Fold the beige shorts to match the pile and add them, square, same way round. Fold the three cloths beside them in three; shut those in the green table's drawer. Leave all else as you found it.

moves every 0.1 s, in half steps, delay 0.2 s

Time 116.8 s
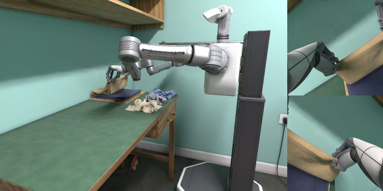C514 R456555635448583519422444528003t516537634i526556636m502557636r488553632e576528670 L438555584449583522576556467003t516462634i526443637m505444637r489448632e483503478

Rt506545476 Lt506456477
R508502497t506545476 L507502495t506456477
R514508495501500502500t506545476 L513508494501500502500t506456477
R520514493t506545476 L519516492t506456477
R521518492t506545476 L523520491t506456477e498514501
R525520490501500502500t506544476 L525522490t506456477e500510503
R525522490t506544476e508518501 L525522490501500502500t506456477
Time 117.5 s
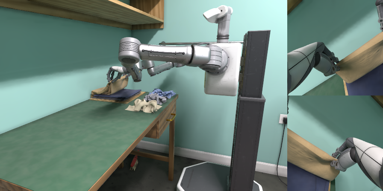C514 R459557635447583519422444528003t516537634i526556636m502557636r488553632e578530670 L440557583449583523576556467003t516462634i526443637m505444637r489448632e483504477

R525522490t506545476e510512503 L525522490t506456477
R525520490t506545476 L525522490t506456477
R526522489501500502500t506544476 L524522488t506456477
R525522490t506544476 L524522488500500503500t506456477
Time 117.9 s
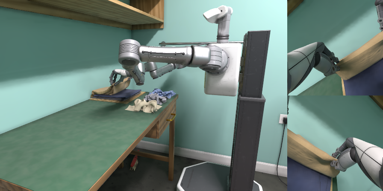C514 R463561633446582520423443528003t516537634i526556636m502557636r488553632e580533671 L445561582448582523575557467003t516462634i526443637m505444637r489448632e483506477

R525520490t506544476 L526520489t506456477
R525522490498500501500t506544476 L525520490t506456477
R526520489t506544476 L526520489t506456477
R526522492501500502500t506544476 L526522489501500502500t506456477
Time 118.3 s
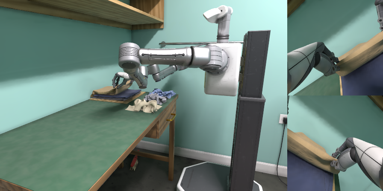C514 R468567631446582520423442527003t516537634i526556636m502557636r488553632e583536672 L450566580447581523574558467003t516462634i526443637m505444637r489448632e483510476

R526520489t506544476 L526520489t506456477e500516503
R526520489501500502500t506544476 L525522490501500502500t506456477e499516506
R526518489t506544476 L525520490501500502500t506456477e499518506
R525520490501500502500t506544476e510514500 L526520489501500502500t506456477e498524504
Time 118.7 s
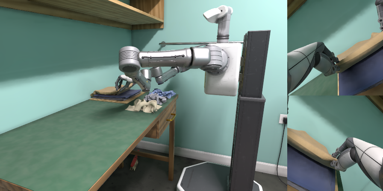C514 R473571629445581520424441527003t516537634i526556636m502557636r488553632e586540672 L455571578446581524574559467003t516462634i526443637m505444637r489448632e483514476

R526520489501500502500t506544476e510514500 L526520489501500502500t506456477e501522504
R526520489501500502500t506544476e512516499 L527520490501500502500t506456476e501522504
R525520490500500503500t506544476e512518499 L525520490501500502500t506456476e501522504
R521514492t506544476 L521514492501500502500t506456476e501516504
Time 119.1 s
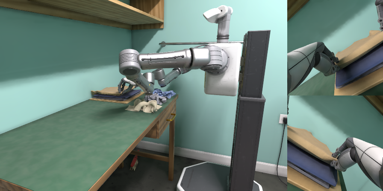C514 R478575627444580520425440527003t516537634i526556636m502557636r488553632e588543673 L459575576445580524573560468003t516462634i526443637m505444637r489448632e483518476

R517514493501500502500t506544476 L519514492t506456477
R514514495t506544477 L513512494500500500500t506456476
R508512497t506544477 L507510495t506456476
Rt506544477 L503508498t506456476
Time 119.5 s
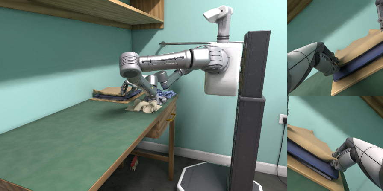C514 R482578626442578521426438527003t516538634i526557636m502557636r488553632e591546673 L464578575444579525572562468003t516462634i526443637m505444637r489447632e483521477

Rt506544477 Lt506456476
Rt506544477 Lt506456476
Rt506544477 Lt506456476
R500508500t506544477 Lt506456476
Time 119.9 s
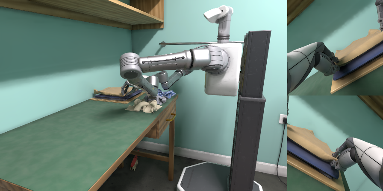C514 R483578626441578521426438526003t517538634i526557637m502557636r488553632e591547673 L465578574443578526572562469003t516462634i526443637m505444637r489447632e483522477

Rt506544477 Lt506456476
Rt506544477 Lt506456476
Rt506544477 Lt506456476
Rt506544477 Lt506456476
Rt506544476 Lt506456476
Rt506544476 Lt506456476
Rt506544476 Lt506456476
R502506499t506544477 L502504496t506456476
R507500495t506544477 L505500494t506456476
R509496491t506544476 L509496491t506456476
R510494490t506544476 L510492490t506456476
R509494491t506544476 L509494491t506456477
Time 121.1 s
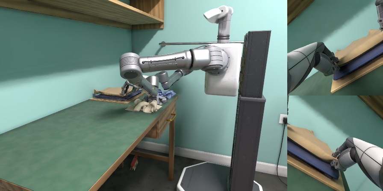C514 R483578625442579521426438526003t517538634i526557637m502557636r488553632e591547673 L465578574444579525572562468003t516462634i526443637m505444637r489447632e483522476

Rt506544476 Lt506456477
Rt506544476 Lt506456476
Rt506544476 Lt506456476
Rt506544476 Lt506456477
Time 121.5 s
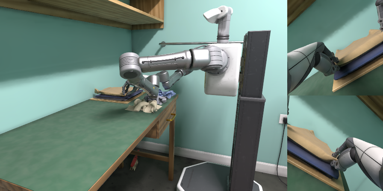C514 R484578624442579521426438527003t516538634i526557637m502557636r488553632e592547673 L466577573444579525572562468003t516462634i526443637m505444637r489447632e483521476

Rt506541479i492473487m503485492r501500500 Lt505459479i492528486m500515491r500500499
R498498501t502524489i497491495m504496496r500505500 L499498498t502476490i496512494m501502495r500490501
R496496501t499497498i499511499m505513499r499521501 L496496501t499503498i499488500m500482500r500482501
R496494501t497484500i501522499m505524501r499528500 L496494501t497516500i500479499m497479499r500471501
R496494501t496479501i499522498m503520499r501521500 L496494501t496521501i499478498m498483498r500479499
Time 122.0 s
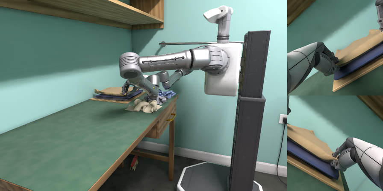C514 R484577624442579521426438527004t517539634i526559637m503559636r488555632e591547673 L466577573444579525572562468004t517461633i526441637m509441636r489442632e483521475

R496492501t497481501i498516499m501513499r501510499 L496494501t497519501m499489498r500490498
Rt498485501i498505500m500503499 L496496501t498511501i499495500m500496500
R496496501t498489500 L496496501t499508501
R496498501i500498500m500499500 L496496501i500502500
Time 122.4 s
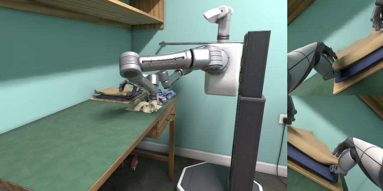C514 R483576625442579521426438527043t514522633i525582635m507581635r489580632e591546673 L465576573444579525572561468042t514478633i525418635m506420634r489419631e483520475

R496496501m500499500 L496496501
R497498502 L496496501
R497496502t499497501 L496496501t500502500
Rt500499501 L500496500t500501500
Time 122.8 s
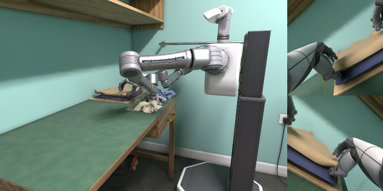C514 R482575625442579521426439527048t513516633i524580635m507581635r489580632e590546673 L464575574444579525572561468046t513482634i525420635m507420635r489419631e483520475

R509498496t500501501 L509496496t500499500e500498507
R522498489t500502500 L523496491t500498500e500498507
R534496486t500502500 L534496486t501497500e501504504
R536492485499500498500t501504500 L536494485499500498500t501497500e500500500
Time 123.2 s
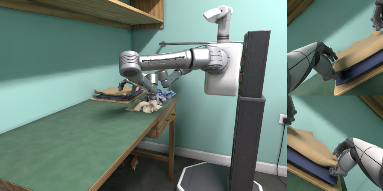C514 R483575625442579521426439527048t513516634i524580635m507580635r489580632e590545673 L464575574444579525572561468047t513483634i525420635m507420635r489419631e483519475

R526486489497500492500 L528486488495500493500
R515478494495500486500 L515478494494500487500t500498500
R503466498493500480500t500502500e484450509 L503466498491500480500
R497458500493500476500e480438509 L497458500488500476500
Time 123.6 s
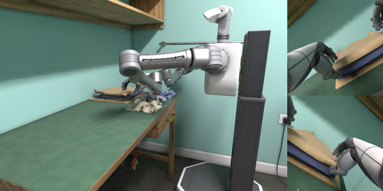C514 R489573623445581519424441528044t514520634i524580635m507580635r489580632e593545674 L471573571446581524574559467044t514480634i525420635m507420635r489419631e483518475

R494452502492500474500e479432508 L494452502488502476500
R493452500490498475500 L494452502491502477500
R491452501492498474500 L491452501490500475500
R488452504492500474500 L488454504487500475500
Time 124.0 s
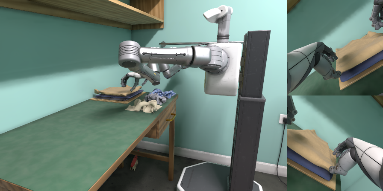C514 R488566623459590514415457530043t514521634i524580635m507580635r489580632e589534676 L470566571460590517582543463043t514479634i525420635m507420635r489419631e483508473

R486454505490500473500 L485454506487500475500
R483456507490500473500 L483454507489500474500e511442502
R480456507490500473500 L480456507489500474500e512444506
R479458508492500474500 L479458508488500476500
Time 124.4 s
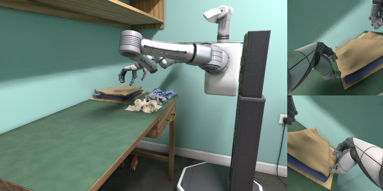C514 R486557623477597508408475532043t514521634i524580635m507580635r489580632e585521675 L468557572477597510588525460043t514479634i525420635m507420635r489419631e485497471

R480464507491500477500 L479464508491500480500
R482470505492500481500 L483470507492500481500
R486476505495500486500 L486478505494500487500
R492484503499500491500 L492484503496500491500
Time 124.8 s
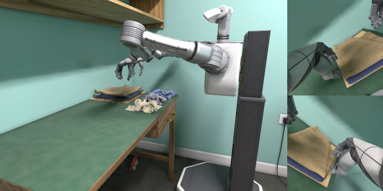C514 R483550625494600502406494533043t514521634i524580635m507580635r489580632e580510673 L464550574494600503591506459043t514479634i525420635m507420635r489419631e487486472

R497492500 L497490500
hold
R502498499 L502498499
hold
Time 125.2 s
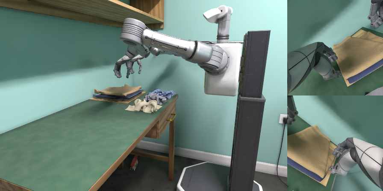C514 R481547626500600500405500533043t514521634i524580635m507580635r489580632e577507671 L463547574500600500591500459043t514479634i525420635m507420635r489419631e488484474

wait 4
L490502502t500497500i500502500m500503500r500503500
R503498498 L476504507t501494500i500506500m500507500r500506500
R502498496 L460506513501500502500t502491500i500509500m500509500r500509500
R504498495 L453508516t501495500i500504500m500505500r500505500e495514523
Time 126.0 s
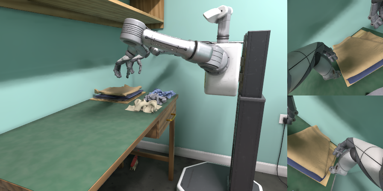C514 R481547626500600500406500533043t514521634i524580635m507580635r489580632e577507671 L462547575500600500591500459042t514478634i525420635m507420635r489420631e488484474

R507498493 L449510519501502502500t501496500i500504500m500505500r500505500e494516526
R509500491499498498500 L448512517t500497499m500501500e494518526
R509500489 L449514519502502503500t501486496i499508498m500504498e494522526
R511500488e500496500 L449516519t500499500i500501500m500501500
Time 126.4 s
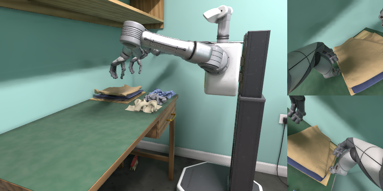C514 R481547625500600500406500533043t514521634i524580635m507580635r489580632e577507671 L453549578500600500591500458027t515471634i525427635m507428635r489428631e487486478

R511498485 L449516519t500497500i500502500m500502500
R511498485500498500500 L451516517501500504500t500490497i500506499m500504499
R513500484 L451518517t499502500i500499500m499500500
R515502482 L451520517502502503500t499506502m500498501
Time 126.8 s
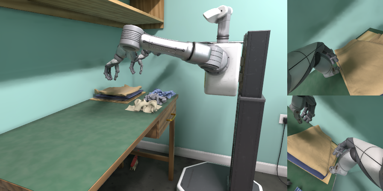C514 R483548623500600500405500532043t514521634i524580635m507580635r489580632e577506671 L442553582499600501590501457018t516465633i524431635m507431635r489430631e486490483

R516502481 L452522519502502503500m500497501
R515500480 L451522517t499504501
R515500480500498500500 L454522518502500503500
R517500478 L452522519502502503500e501530543
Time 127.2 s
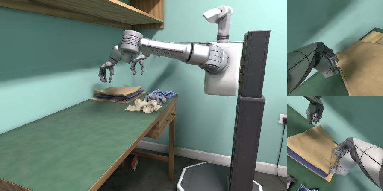C514 R486548619500600500405500531043t514521634i524580635m507580635r489580632e577506671 L431557586497600501590503457020t516467634i524431635m506431635r489430631e485495489

R518502477500498500500 L454524518e503528547
R518502477500498500500 L454524518e505530553
R519502475500496500500 L454524518
R521502471 L455526519
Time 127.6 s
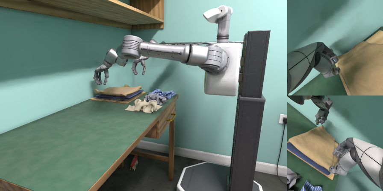C514 R489549615500600500405500530043t514521634i524580635m507580635r489580632e577507671 L421562590496600502590504456021t515468634i524430635m506431635r489430631e485500497

R523502467500496500500 L463534517
R523502464 L473542510
R517500468 L488544504
R513500476 L497542500
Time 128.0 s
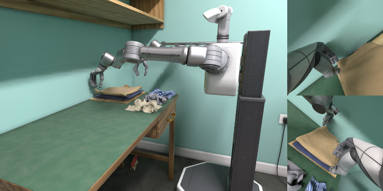C514 R493549610500600500404500528043t514521634i524580635m507580635r489580632e576507671 L411568594496600502589504456021t515468634i524430635m506431635r489430631e486507507

R507498483 L503534498
R505498489 L502526496
R503498493 L503514498501500502500
hold
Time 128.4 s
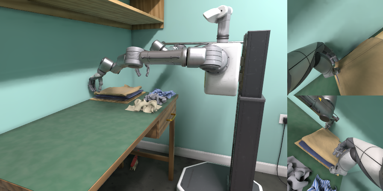C514 R495550605500600500404500527043t514521634i524580635m507580635r489580632e575507670 L409577595496600502590504456022t515468634i524430635m506430635r489430631e487514510

Li500499500r500501500
Lt500496499i500501500m500501500r500504500
R500500500500498500500 Lt501491498i500503499m500503499r500505500
Lt501489497i500505499
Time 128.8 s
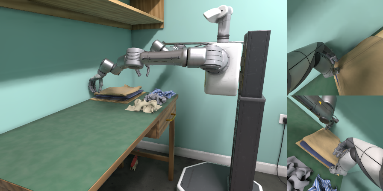C514 R496550604500600500404500527043t514521634i524580635m507580635r489580632e574507669 L410578595495600502590505456021t516468634i524430635m506430635r489430631e487515510

L502494496t500493498i500502499m500501499r500500501
R500498497 L502476496t499504500i500495500m500495500r500493501
Re497500500 L508452494t497515502i500488502m500489501r500489500e500470497
L519432492500500500500t497518502i500488502m500488501r500489499e496456488
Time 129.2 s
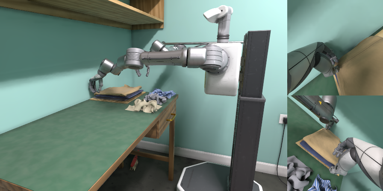C514 R496550605500600500404500526043t514521634i524580635m507580635r489580632e574508669 L410578594496600502590505456011t517461632i524434634m506433634r489434631e487515510

L533426484499502498500r500491499e495448472
L544434476
L556446468498504497500
L562458463
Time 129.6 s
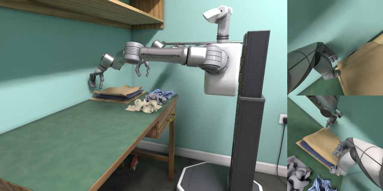C514 R496550605500600500404500526043t514521634i524580635m507580635r489580632e574507669 L413567593496600502589505455040t514477634i524421636m506420635r489422631e486506505

L566464461499504496500
L567470460e498468445
L570474460498502494500e502470447
L572476459497502495500e504470451
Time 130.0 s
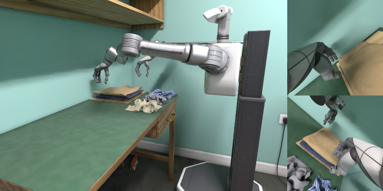C514 R496550605500600500404500526043t514521634i524580635m507580635r489580632e574507669 L424558587497600501588504453043t514479634i524420636m506420635r489419631e485497492

L572482459497504495500
L572484459
L572488459
R502498499 L573490461499502498500
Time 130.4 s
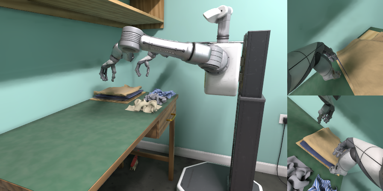C514 R496550605500600500404500526043t514521634i524580635m507580635r489580632e574507669 L438553579498600500588502452043t514479634i524420636m506420635r489419631e486491480

L574492460499504498500e509484457
L573492458e510482459
L573494458e510486461
L574494460499502498500e509490464
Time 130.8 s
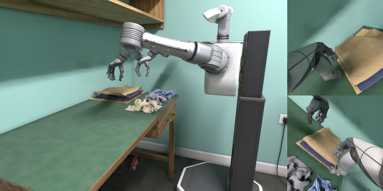C514 R495550604500600500404500526043t514521634i524580635m507580635r489580632e574507669 L453551571499600500587501450043t514479634i524420636m506420635r489419631e487488469

L568496462
L562496466498502497500
L551498471498502497500
L541498478499502498500
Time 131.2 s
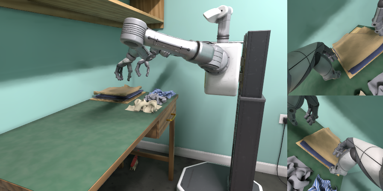C514 R496550604500600500404500526043t514521634i524580635m507580635r489580632e574507669 L467550563499600500586501449043t514479634i524420636m506420635r489419631e490485461

L527500486
hold
hold
L502498499
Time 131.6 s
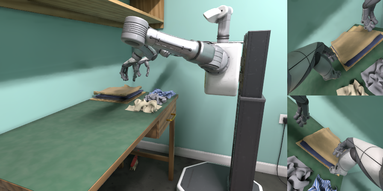C514 R496550604500600500404500526043t514521634i524580635m507580635r489580632e574507669 L476550559499600500586500448043t514479634i524420636m506420635r489419631e491484457

hold
R497498502t501503500i500498500m500497500r500496500 L500498503t501496500i500505500m500504500r500503500
R489500508t501505500i500496500m500495500r500495500 L491500511t501495500i500506500m500505500r500505500
R478502518500502500500m500495500r500495500 L481502521500498500500i500506500m500505500
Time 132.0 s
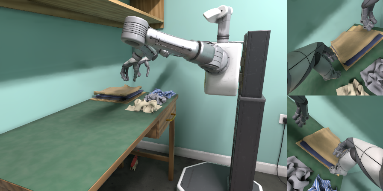C514 R495550605500600500404500526043t514521634i524580635m507580635r489580632e574507669 L476550558500600500586500448043t514479634i524420636m506420635r489419631e491484456

R467506526t501504500i500497500m500495500r500495500 L472504530t501496500m500505500r500504500e491504533
R462508529t501504500i500497500r500497500 L465506534500496500500r500504500e489506537
R460510530i500497500 L465510534t500501500i500501500m500501500e489510540
R462512529t500500499i500501500 L465512534501496502500t500495499i500504499m500501499
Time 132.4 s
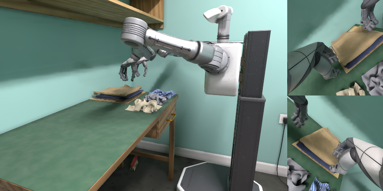C514 R491551608501600500404501527033t515526634i524576635m507575635r489575632e574508669 L472551562500600499586500449031t515474634i524427636m506425635r489424631e490485460

R462516526501502502500t500506499i500498500m500498500 L467516533503496500500t500500501i501500500m500501500
R462518526t500501500i501500500m500499500 L467518530503496500500t500499500i500501500
R464520525500502503500t500499500i500501500 L469520529501496502500t500494499i500503499m500503500
R464524525498502501500t500505499i500497500m500498500 L469522529501496502500t500499500i500499500m500499500
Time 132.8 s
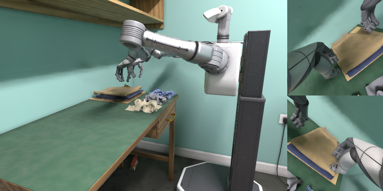C514 R482554614501600500404501528028t515529634i524575635m507572635r489573631e572510668 L465554569500600500587499452026t515471634i525430635m506428635r489427631e487487468

R467526526500502500500t500499500i500498500m500501500e487514492 L469524529500496500500m500499500
R467528523m500501500e486514490 L470528526500494500500e495516523
R469528522501502502500t499496501e486518490 L471530525501494502500e494522536
R472532522e486524490 L470530524
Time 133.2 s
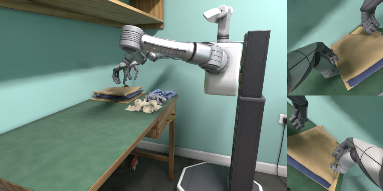C514 R475559619501600499404501529022t516533633i525572635m506571635r489573631e570513667 L458558576501600500589499454025t515470634i525429635m506428635r489427631e486491475

R471534521e485524489 L472534522501498502500
R474538518 L475538520
R477540516 L477540516
R486542512 L484542512
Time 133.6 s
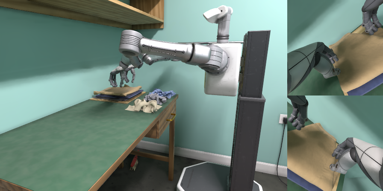C514 R468566624501600500404501530027t515529634i525572635m507572635r489573631e568517665 L451565581501600500590500456026t515470634i525428636m506428635r489427631e484496481

R493538505 L492538506
R498534501 L500534500
R502526499 L502526499
R502516499 L503518498500498500500
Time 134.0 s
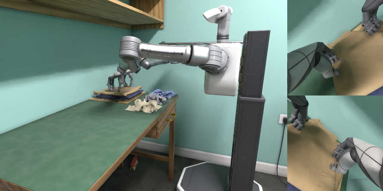C514 R464574626501600500404501530027t515529634i525572635m507572635r489573631e567522664 L447574584501600500590500457026t515471634i525428636m506428635r489427631e484502485

hold
R502506499
Rt500501500i500501501 Lt500501500
hold
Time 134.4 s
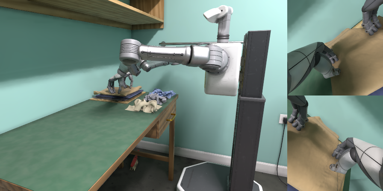C514 R464577626500600500405500530027t515529634i525572635m507572635r489573631e567524664 L447577584500600501590500457026t515470634i525428636m506428635r489427631e483505485

R504506499 L503504498
R506506498m500501501 L507504495
R508504497 L511504495
R511504495 L514502492i500501500
R513504494 L516502491t500502501m500501501
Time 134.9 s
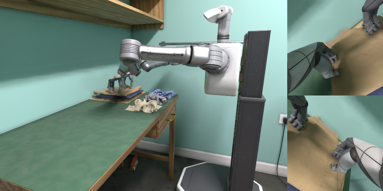C514 R464577626500600500405500530027t515530634i525572636m507573635r489573631e567525664 L448577583500600501590500457026t515470634i525427636m506427635r489427631e483505485

R514504492m500499500 L519502492t499503501e500496497
R514504492t500498501 L519502492
R513502494t499497501i500498500 L519500492t499504500i500502499
R509502496m500498500 L514500492m500503499
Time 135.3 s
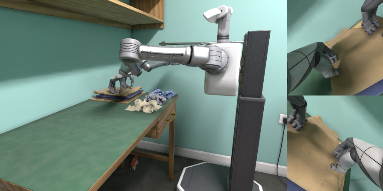C514 R466577626500600500405500530026t515531634i525574636m507573636r489573631e568525664 L450577582500600501590500457026t515469634i525427636m507426636r489427631e483504484

R509504496t499496500i500497499 L511502495
Rm500498499 L509502496m500503499
Rt499496500 Lt500502501
Li499500500
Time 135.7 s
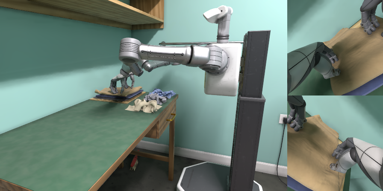C514 R467577625500600500405500530026t515531634i525573636m507573636r489573631e568525665 L452577581500600501590500457027t515471634i525428635m507427636r489427631e483504483

Rt499496501 Lt500496499i499502500m500502499r500504500
Lt501492498i499504499m500503499r500506500
R503500498t499494501i500501500m500502500r500502500 L503498498t500493498
R505486497t498490500i500505500m499506500r500506500e496490498 L503484498t499499500i501500500m500499500r500499501
R507470495t498485500i500510500m499511500r500509500e494478499 L505468497t498509501i501493501m500493501r500491501
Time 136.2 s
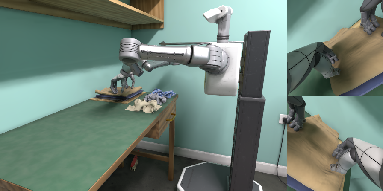C514 R467577625500600500405500530026t515529634i525572635m507572635r489573631e568525665 L453577581500600500590500457023t516468633i524429635m507429635r489431631e483504483

R510450490t498486500i500511500m500511501e498470501 L509448491500502500500t498514501i501489501m500489501r500488500
R516440484500498500500t499497500i500505500m500505500e498470501 L515440482500504500500m500491500r500489500
R522434472500496500500t501503500m501500500e498466501 L520436473500506500500i500495500
R532446465500496500500t501505500i500498500e500472503 L528448463500506500500r500497500
